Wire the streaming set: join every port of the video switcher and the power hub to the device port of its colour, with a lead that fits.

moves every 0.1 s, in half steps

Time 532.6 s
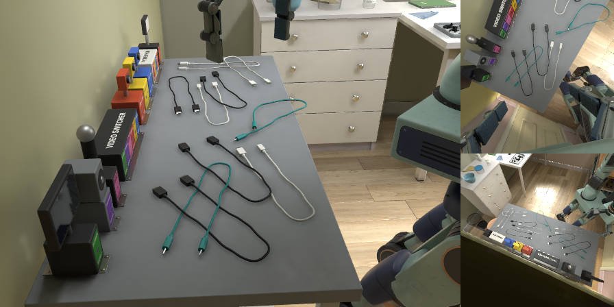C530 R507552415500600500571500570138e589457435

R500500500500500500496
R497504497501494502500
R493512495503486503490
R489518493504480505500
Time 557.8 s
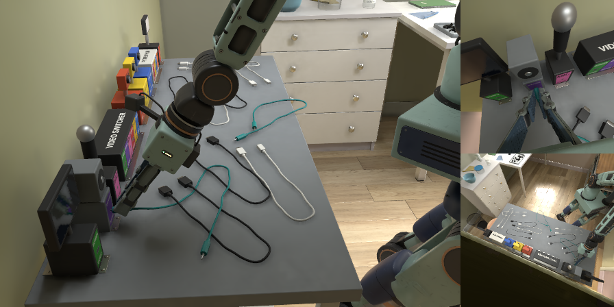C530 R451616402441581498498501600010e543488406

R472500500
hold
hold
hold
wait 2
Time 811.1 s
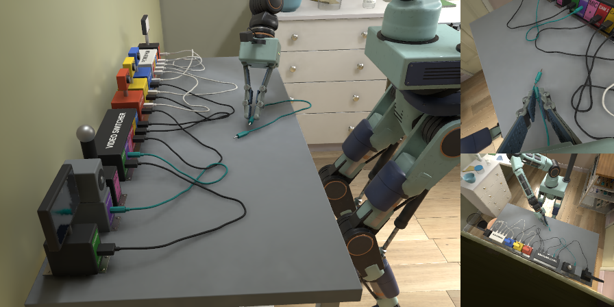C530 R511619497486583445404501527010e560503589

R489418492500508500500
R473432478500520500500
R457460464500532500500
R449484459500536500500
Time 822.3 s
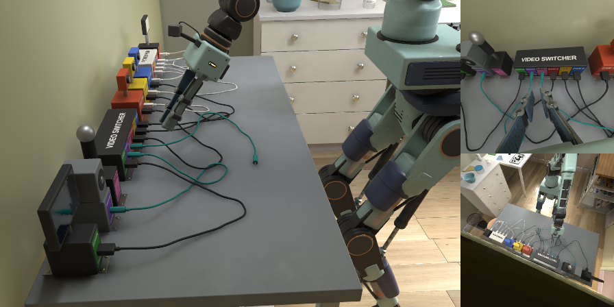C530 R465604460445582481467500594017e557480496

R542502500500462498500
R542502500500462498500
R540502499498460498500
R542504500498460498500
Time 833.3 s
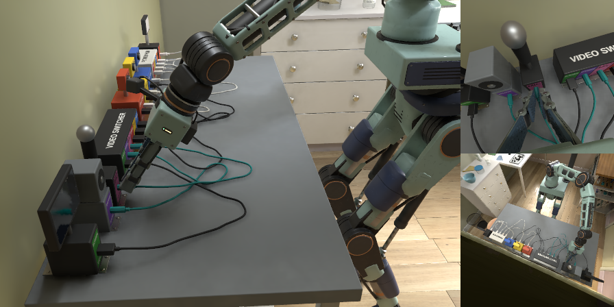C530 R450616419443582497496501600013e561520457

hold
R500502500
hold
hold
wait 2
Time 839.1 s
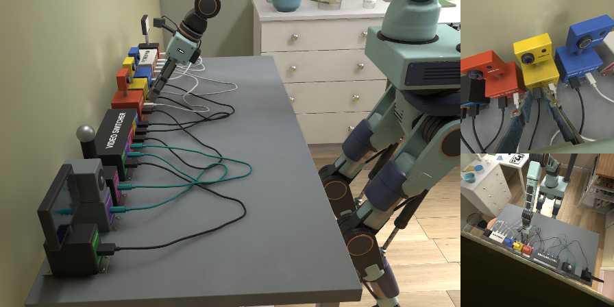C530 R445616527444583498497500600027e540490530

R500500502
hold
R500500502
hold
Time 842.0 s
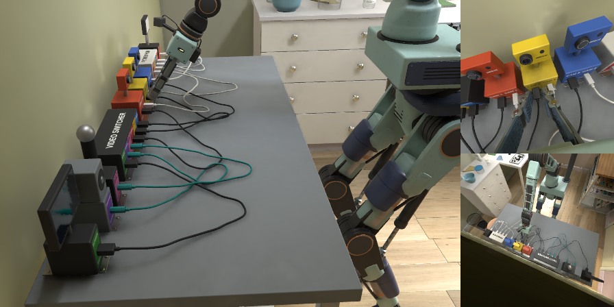C530 R445616528444583498497501600024e540490532

hold
hold
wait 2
R508484499
R520464501500500500504
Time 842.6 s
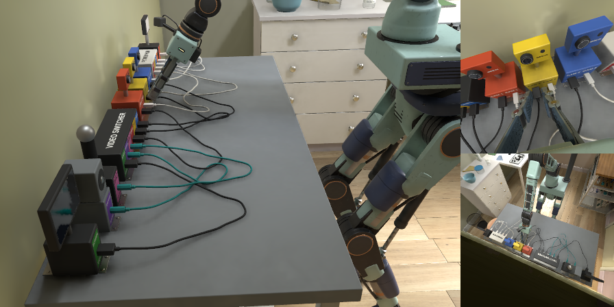C530 R446615528444583498497500600024e541489531

R536440501
R548428503500500500514
R560422502
R568424503500500500520
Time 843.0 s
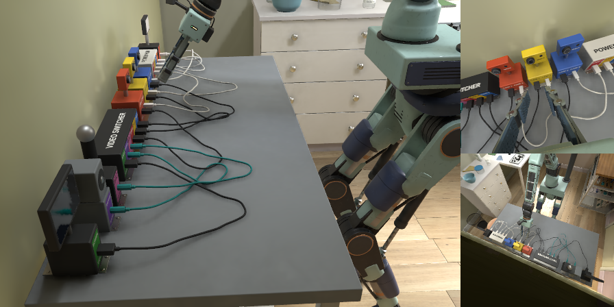C530 R456600528444583498497500600041e553476532

R572428502
R570434502500500498513
R552450501
R536466503
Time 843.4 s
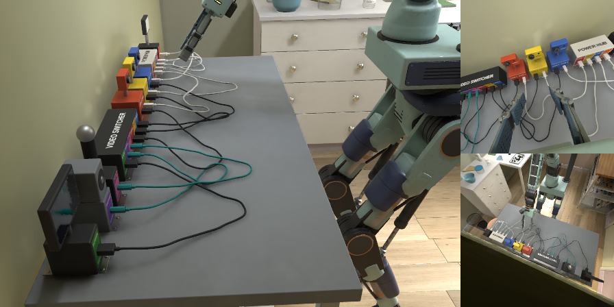C530 R470586529443582498497500600060e571465532

R518484500
hold
R498500500
hold
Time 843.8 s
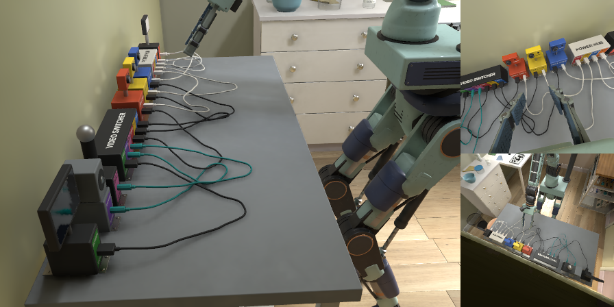C530 R472584529444583498497500600060e574463532

hold
hold
hold
hold
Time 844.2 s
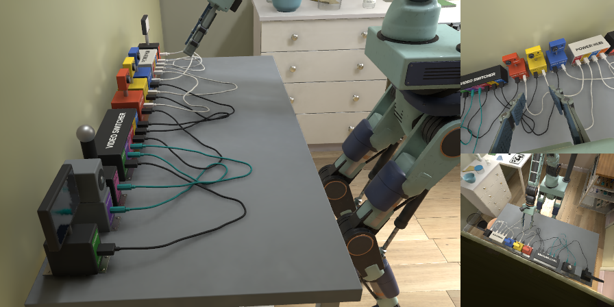C530 R472584529444583498497500600060e574463532

hold
hold
hold
hold
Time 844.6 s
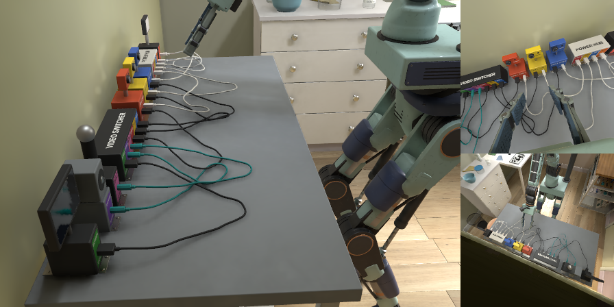C530 R472584529444583498497500600060e574463532

done
